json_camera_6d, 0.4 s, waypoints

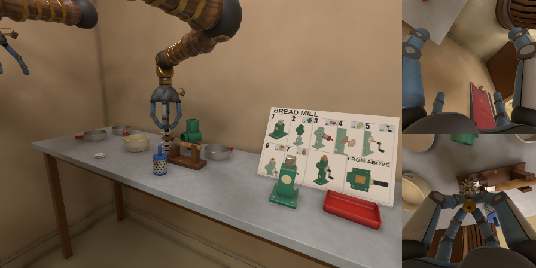R -162 -41 908, -3 97 26, 7 26 -96, 27, tips 0 -24 179, 25 0 180, 0 22 179, -21 1 179. L -890 -274 833, -3 97 26, 82 17 -55, 195, tips 0 110 179, 110 0 179, 0 -110 179, -110 0 179. Camera 365, 3 -97 -26
{"right": {"position": [-0.162, -0.041, 0.908], "rotation": [0.997, 0.008, 0.076, 0.071, 0.258, -0.964], "gripper": 0.027, "thumb": [0.000, -0.024, 0.179], "index": [0.025, 0.000, 0.180], "middle": [0.000, 0.022, 0.179], "ring": [-0.021, 0.001, 0.179]}, "left": {"position": [-0.890, -0.274, 0.833], "rotation": [0.577, -0.194, 0.794, 0.817, 0.171, -0.551], "gripper": 0.195, "thumb": [0.000, 0.110, 0.179], "index": [0.110, 0.000, 0.179], "middle": [0.000, -0.110, 0.179], "ring": [-0.110, 0.000, 0.179]}}

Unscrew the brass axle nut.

{"right": {"position": [-0.162, -0.041, 0.909], "rotation": [0.794, 0.177, -0.582, -0.608, 0.185, -0.772], "gripper": 0.038, "thumb": [0.000, -0.030, 0.179], "index": [0.030, 0.000, 0.179], "middle": [0.000, 0.029, 0.179], "ring": [-0.030, 0.000, 0.179]}, "left": {"position": [-0.890, -0.274, 0.834], "rotation": [0.576, -0.195, 0.794, 0.817, 0.172, -0.551], "gripper": 0.195, "thumb": [0.000, 0.110, 0.179], "index": [0.110, 0.000, 0.179], "middle": [0.000, -0.110, 0.179], "ring": [-0.110, 0.000, 0.179]}}
